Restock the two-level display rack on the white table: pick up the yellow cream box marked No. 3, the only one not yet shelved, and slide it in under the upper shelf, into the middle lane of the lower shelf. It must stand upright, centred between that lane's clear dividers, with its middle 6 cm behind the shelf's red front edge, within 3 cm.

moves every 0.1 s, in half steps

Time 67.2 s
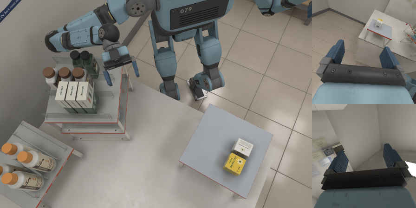C567 R460695356530528409595493529094e367734431 L669722440475519405403492524094e653799529

hold
R500496500 L500496500
R500488500e500488500 L500488500e500488500
R500476500e500478500 L500478500e496476501
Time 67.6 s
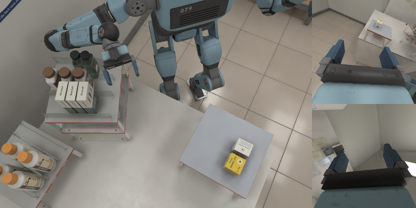C567 R460692356530528409595493529094e367733431 L669720440475519405403492524094e654798529

R500466500e500468500 L500466500e496466501
R500458500e500456500 L500456500e502458500
R500450500e498444500 L500448500e510452499
R500450500e498448500 L500452500e508454499
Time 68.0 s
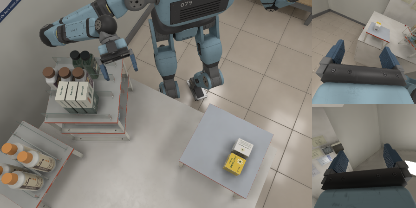C567 R460682356530528409595493529094e367722431 L669710440475519405403492524094e655788528

R500456500e500458500 L500458500e502458500
R500458500e500458500 L500458500e502458500
R500462500e500460500 L500460500e500460500
R500462500e500462500 L500462500e498462500
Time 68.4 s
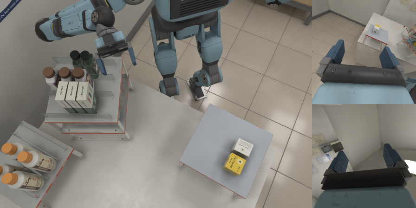C567 R460673356530528409595493529094e367713431 L669701440475519405403492524094e655779528

R500460500e500460500 L500460500e500460500
R500460500e500460500 L500458500e500460500
R500460500e500462500 L500460500e498460500
R500458500e500460500 L500460500e500460500
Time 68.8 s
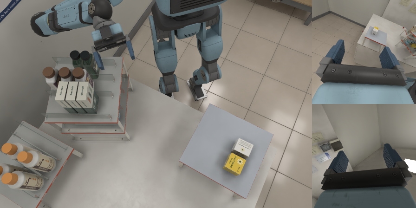C567 R460665356530528409595493529094e367704431 L669692440475519405403492524094e655770528

R500460500e500460500 L500462500e498462500
R500464500e500464500 L500462500e498462500
R500464500e500464500 L500462500e498462500
R500462500e500462500 L500462500e498462500
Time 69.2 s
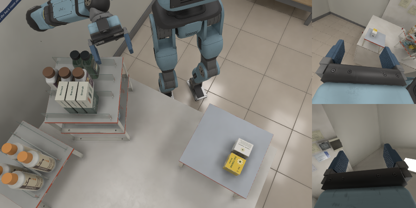C567 R460655356530528409595493529094e367695431 L669683440475519405403492524094e655761528

R500464500e502466500 L500466500e494464501
R500474500e504478501 L500474500e486468504
R500488500e502490502 L500486500e490482503
Re500498500
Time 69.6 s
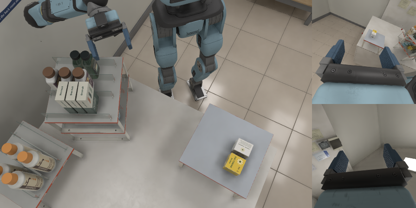C567 R460651356530528409595493529094e367690431 L669678440475519405403492524094e653755529

hold
hold
hold
hold
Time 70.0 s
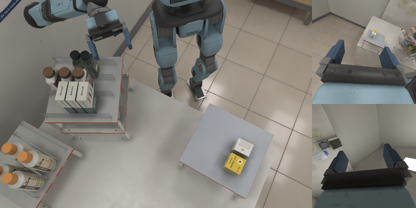C567 R460651356530528409595493529094e367690431 L669678440475519405403492524094e654755529

R507482489492500487500
R515464478486500472500 L500500500
R517454474485498466500
R517448474485496466500e504488483
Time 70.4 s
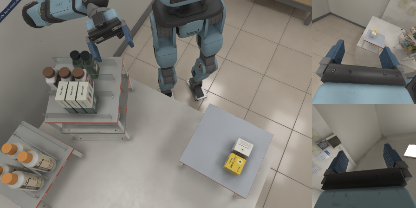C567 R463642351535512407592476531094e367688429 L669678440475519405403492524094e654755529

R515438476487496463500e502476482
R509428479489496465500e500456484
R502436486493500477500e490436499
R495452495498502488500e489434510
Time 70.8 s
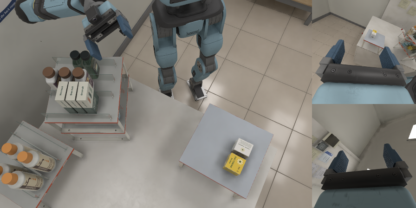C567 R464629347537498407585459534094e367677427 L669678440475519405403492524094e653755529

R490458497501504492500e498464498
R490458497501504494500
R491460493501504496500
R492464489508506501500
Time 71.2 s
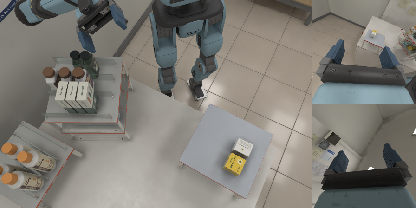C567 R462620346534499406584455531094e369676422 L669678440475519405403492524094e653755529

R495464491513508508500
R499462492516508514500
R515472478519510520500
R535486457523512523500
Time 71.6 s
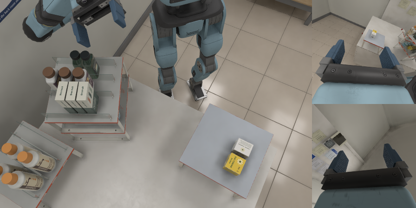C567 R463613342526516405591463519094e380677404 L669678441475519405403493524094e653755529

R556500438525514519500
R569510428522516511500
R575518429517518504500
R574524436514522498500
